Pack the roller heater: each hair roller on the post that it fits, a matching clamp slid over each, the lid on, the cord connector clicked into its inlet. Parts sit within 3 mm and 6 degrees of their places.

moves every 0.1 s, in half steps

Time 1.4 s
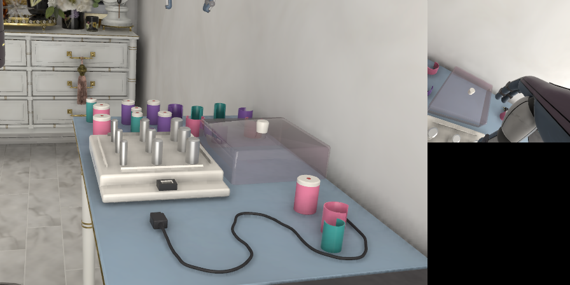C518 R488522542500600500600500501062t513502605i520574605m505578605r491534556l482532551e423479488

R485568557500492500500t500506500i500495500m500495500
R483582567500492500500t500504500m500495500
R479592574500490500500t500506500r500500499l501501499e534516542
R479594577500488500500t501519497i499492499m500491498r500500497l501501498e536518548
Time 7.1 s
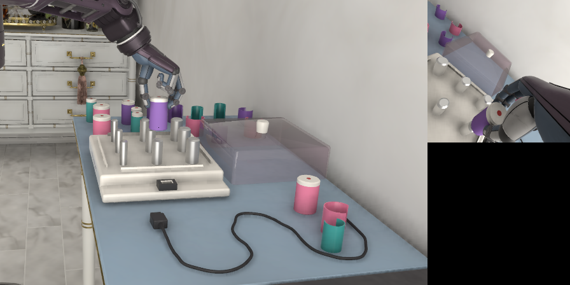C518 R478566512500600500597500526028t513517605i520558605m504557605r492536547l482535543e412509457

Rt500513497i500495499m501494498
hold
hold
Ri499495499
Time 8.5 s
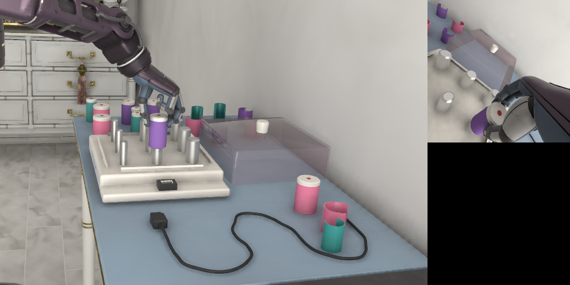C518 R479575512499600506597500526029t513517604i520558605m505557605r492536547l482535543e412513456

R499556501
R499542501
R499528501
R500514500t501514498
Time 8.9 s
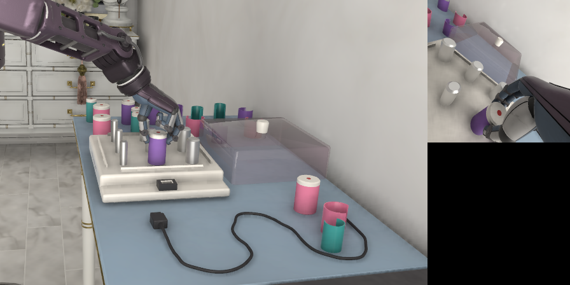C518 R479583512499600506597500526029t513517604i520558605m506557605r492536547l482535543e413517456

Rt501513498
R500502500t501514497
Rt501516496i499493498m499492497
Rt501517496i499492498
Rt500509499i499496499m500496499
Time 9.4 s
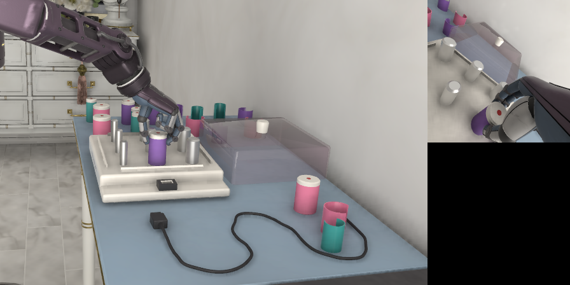C518 R479584512499600506597499526029t513516605i520558605m505557605r492536547l482535543e414518456

Rt500500501i500501500m501500500
R500500500t500498500i500503500m501503500
Rt500496500i500505500m500505500
R499492501t500491499i500512500m500513500r500500501l500500501
R498478504t499490499i500512500m500513500r500499504l500498504
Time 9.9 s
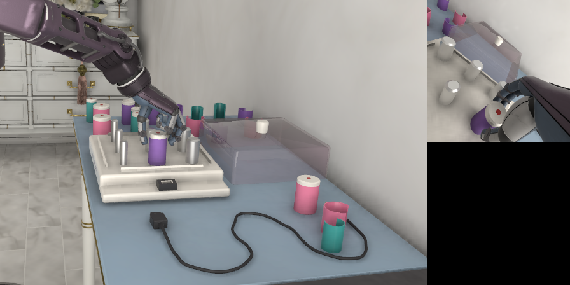C518 R479583512499600506597500526045t513509605i520567605m506566605r492535548l482535543e413518456

R492470518500496500500t499494500m500509500r500499503l500499503
R479472542500492500500i500503500r500499505l501499505
R465480568500486500500t500501500r500499504
R455488590499482499500t500501500r500499504l500499503e530486524
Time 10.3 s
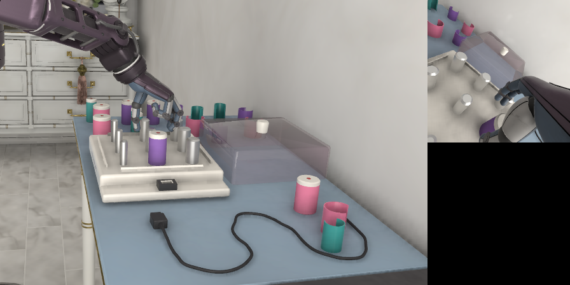C518 R476579518499600506595499530055t512506605i520572605m506572605r492534553l482533548e414516457

R448496603499478499500e541488533
R445500608499474499500l500500501e549488544
R446504607497472500500
R446504607497470500500
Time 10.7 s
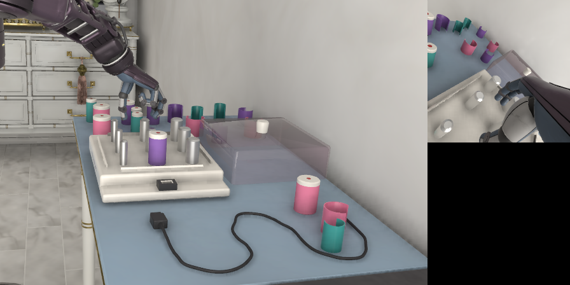C518 R466579537499600504589499545054t512506605i520572605m506572605r492533555l482533550e423513465

R445506608499468499500
R445506608499468499500
R445506608499468499500e558502577
R445506608500468500500e555496586
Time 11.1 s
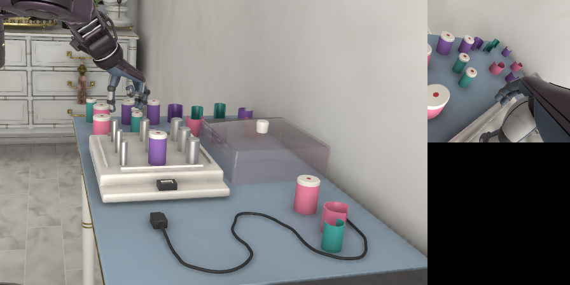C518 R455580560499600502577499564054t512506605i520572605m506572605r492533555l482533550e434514478

R446506607500468500500
R446506607499468499500
R446504607499470499500
R445506608499472499500
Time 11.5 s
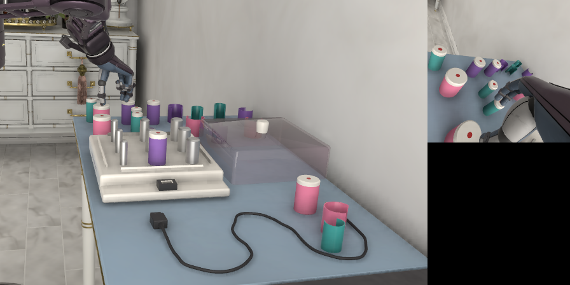C518 R446581577499600501564500577054t512506605i520572605m506572605r492533555l482533550e444514496

R448506603499476499500e527504606
R453506590499480499500e517502598
R460504575500484500500
R468502557500490500500
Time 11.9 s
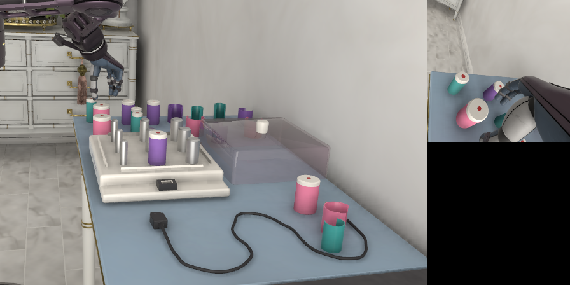C518 R436582596499600500552500586054t512506605i520572605m506572605r492533555l482533550e448515515

R482500536500494500500
R492500518
hold
R499500501
hold
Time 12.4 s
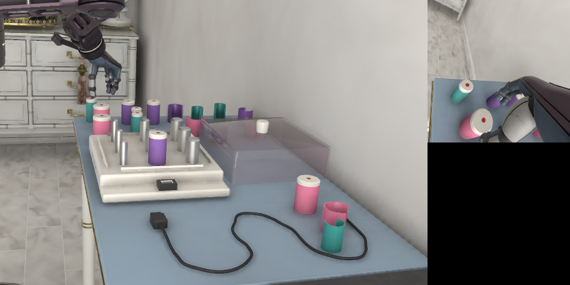C518 R435582600500600500550500587054t512506605i520572605m506572605r492533555l482533550e448515520

hold
hold
R499500499
hold
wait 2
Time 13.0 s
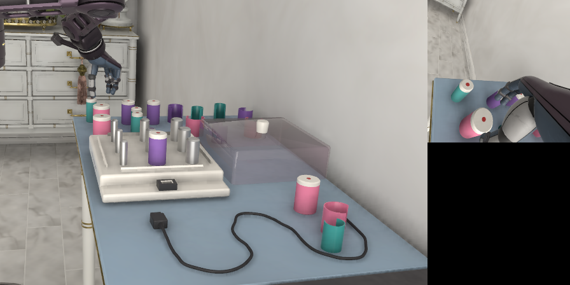C518 R435582599500600500550500587054t512506605i520572605m506572605r492533555l482533550e448515520

R497526503t500505500i500495500m500495500
R497552503501500499500
R497562503t500505500i500495500m500495500
R499550501t500504500i500495500m500495500
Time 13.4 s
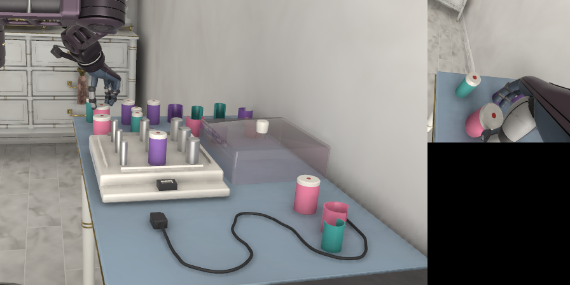C518 R435591600500600500550500587044t513511605i520567605m506567605r492533555l482533550e449522520

R499530501t500504500i500495500m500495500
R499514501t500504500i500495500m500495500
Rt500501500i500499500m500495500
R499502501t500504500i500498500m500499500
Rt501511498i499495499m500497499r500501498l500500499
R499498501t501518497i499492499m499494498r500500497l500500498
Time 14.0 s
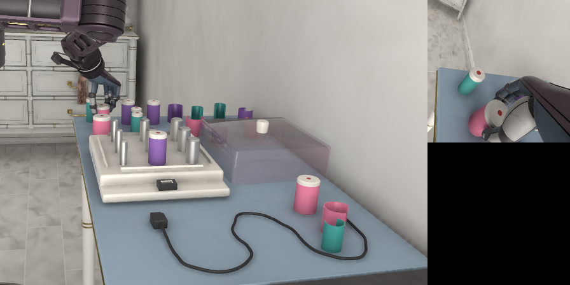C518 R435593600500600501550499587038t512513605i520563605m506563605r492533555l482533550e449526520

R499488501t502519496i499492498m499493497l501500498e500484500
R501472499t501519496i499490498m500491497r500500498l501500498e499468499
R510452490500502500500i499489498r500500498l501500498
R524436478500506500500m500491498r500500498
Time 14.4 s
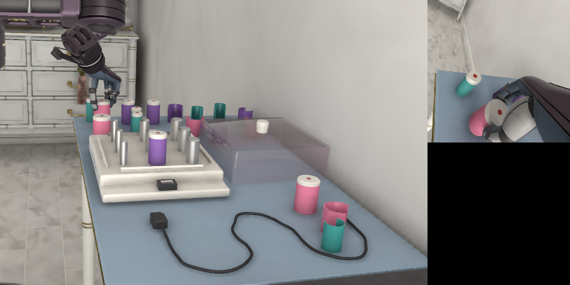C518 R435589599500600501550499586036t512515604i520563605m505562605r492534552l483533547e448521520

R541434459500508500500r500500498l500500498
R559436443500510500500
R575446431500512500500r500500498l500500498
R579454427500512500500e472452417
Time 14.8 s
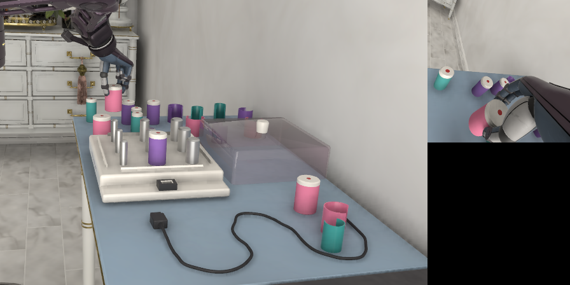C518 R444579591500600501555499584036t512515604i520563605m505562605r492534550l482533545e446511507

R582464424500512500500
R584470423499514501500t502519496r499501499l500501499
R585476421499514501500
R585480421499514499500
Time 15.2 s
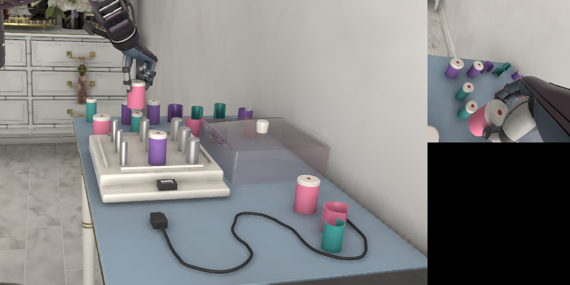C518 R462571574499600501563500578036t512515604i520563605m505562605r492534548l482534543e440505492

R584482423499512499500
R584484423499512499500r500501499l500501499e476494457
R576484429500510500500e480496467
R568486438500510500500
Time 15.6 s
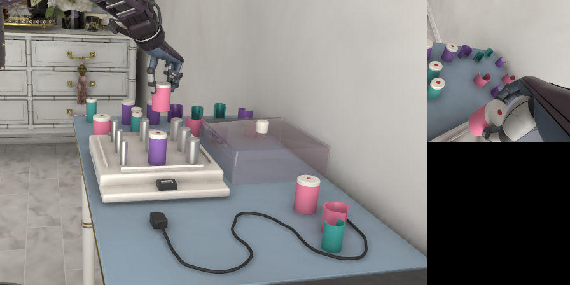C518 R476569561500600501568500574036t512515604i520563605m505562605r491535547l482535543e436504484

R551490452
R537494466499504499500
R519496482
hold
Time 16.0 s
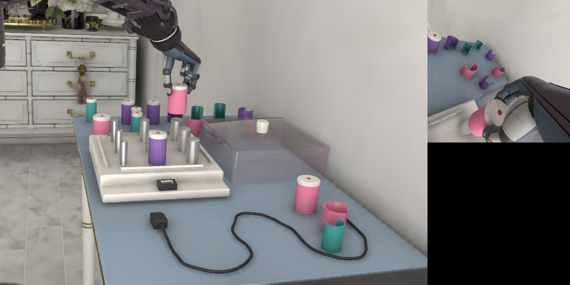C518 R486567552500600501570500571036t512515604i520563605m505562605r492535547l482535543e434506481

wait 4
R497498503
hold
hold
R496510504
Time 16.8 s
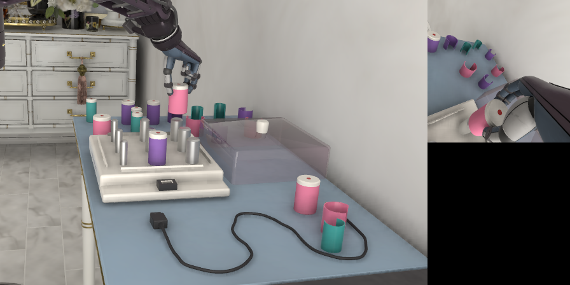C518 R485567552500600501570499571036t512515604i520563605m505562605r492535547l482535543e434506481

R496526504
R496544504
R497554503
R497560503e511526506
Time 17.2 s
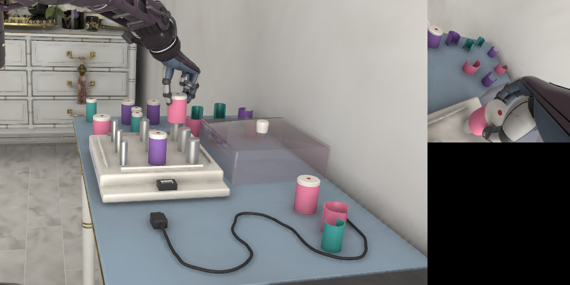C518 R485573552500600501570499571036t512515604i520563605m505562605r492535547l482535543e436509481

R499556501
R497542500
R497528500
R497514500
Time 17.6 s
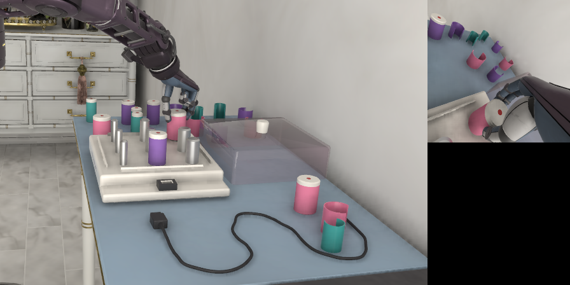C518 R485583553500600501570499571036t513515604i520563605m505562605r492535547l482535543e437513482

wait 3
Rt500509499i499494499m500495499
Rt500499500i500499500m500499500
R497498500t500498500i500502500m500502500
R497496500t500496500i500504500m500504500
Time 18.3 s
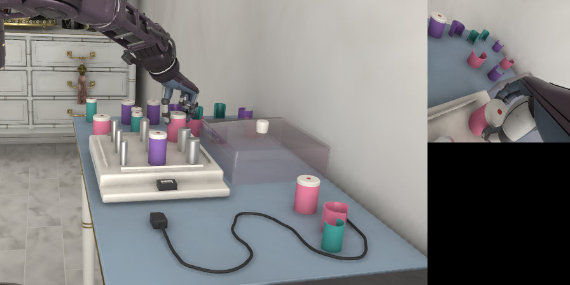C518 R485583552500600501571499571040t513513605i520565605m505564605r492535547l482535543e437514482

R499484501t500492500i500509500m500509500r500500501l500500501
R496470504500498500500i500509500m500509500r500499505l500498504
R480454511500492500500t500496500i500505500m500505500r500499504l500499503
R460448521500484500500i500501500l501499505
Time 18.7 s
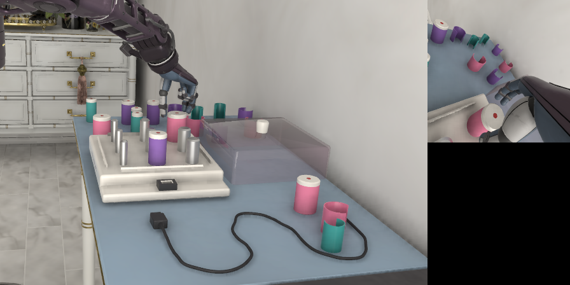C518 R483578553500600501568499573055t513506605i520574606m505573605r492534551l482534546e436511481

R428462534499472501500i500499500r500500502e489470494
R408482544499464501500l501499503e494480500
R396502550499460501500r500500502l500500501e500492503
R396514550500458500500r500500502l500500501e505502509
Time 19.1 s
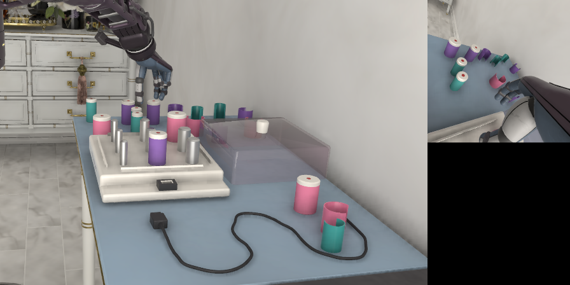C518 R466575561500600500550500586054t513506605i520573606m505573605r492534553l482533549e435507481

R395522548501458501500l500500501e511506515
R396526547501458501500r500500502
R403524546501462501500
R415524541499468501500
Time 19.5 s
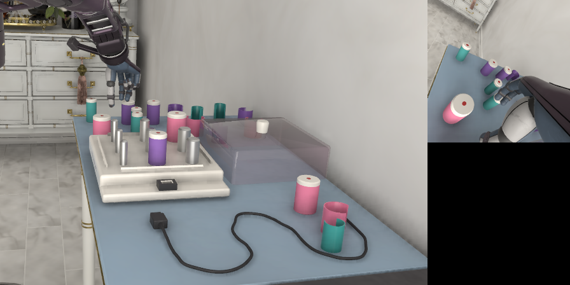C518 R450579568500600500529500596054t513506605i520573606m505573605r492534555l482533550e438509485

R432518533499478501500
R451514524500486500500
R471506513
R487502507
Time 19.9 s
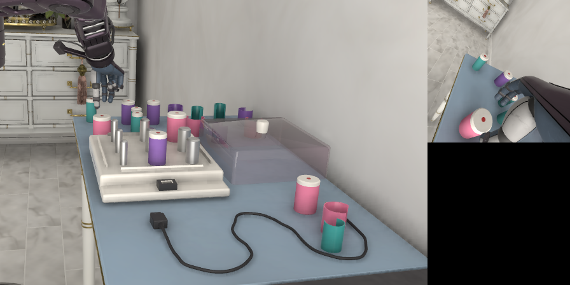C518 R440582573500600500518500598054t513506605i520573606m505573605r492534555l482533550e440512488

R497500503
hold
hold
hold
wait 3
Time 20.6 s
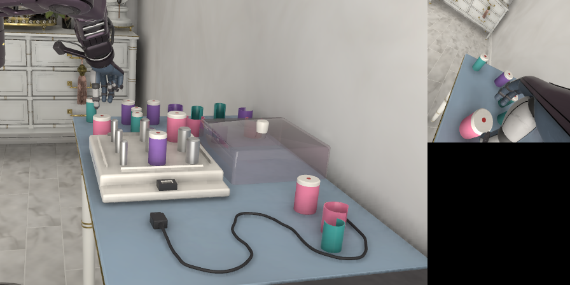C518 R440582573500600500518500598054t513506605i520573606m505573605r492534555l482533550e440513488

R500528503t500505500i500496500m500495500
R500554503
R500564503i500496500m500495500
R500552503t500504500i500495500m500495500
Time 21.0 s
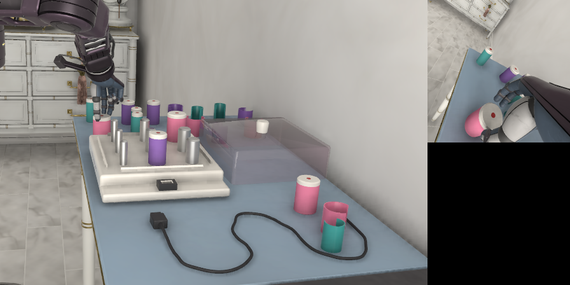C518 R440591573499600500518500598045t513511605i520569606m505567605r492534555l482533550e442519489

R497532503t500504500i500495500m500495500
R497516503t500504500i500495500m500495500
R499504501t500504500i500494500m500495500
Rt500499500i500494500m500500499
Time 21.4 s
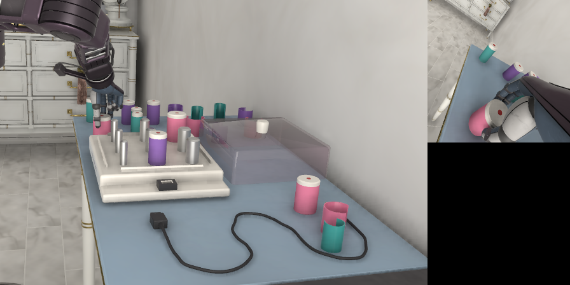C518 R440594573500600500518500598038t513513605i520563606m505563606r492534555l482533550e442523489

Rt500504499i499498499m500498499
R499498501t501512498i499496499m500495499r500500498l500500498
R499488501t501520496i499494498m500492498
R501472501499502499500i499492499m500491498r500500497l501500498e499468501
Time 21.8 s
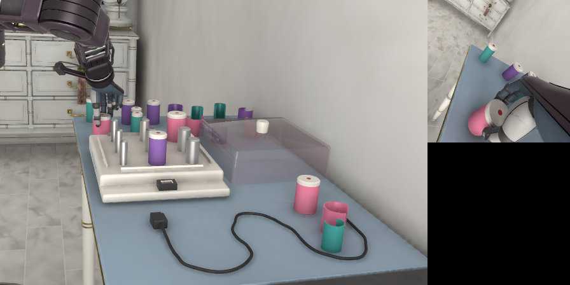C518 R440592573500600500518500598036t513514604i520563605m505563605r492534554l482533548e442523489

R509452495499508499500t501519496i499490498m500490497l501500498
R520436487500514500500r500500498
R541428470500522500500r500500498l500500498
R560428456500530500500r500500498l500500498
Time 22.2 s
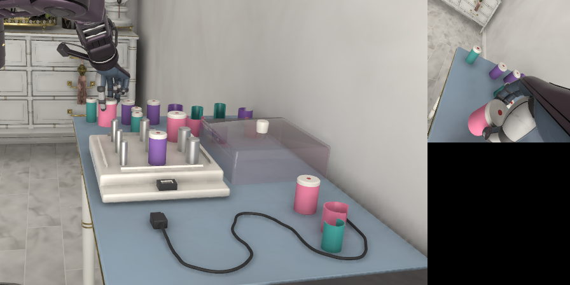C518 R445581569500600500528500596036t513514604i520563605m506562605r492534551l482533546e439513486

R574434445500536500500
R580444439500538500500r500500498l500500498
R583454437499538501500
R585460435499540501500e470478468
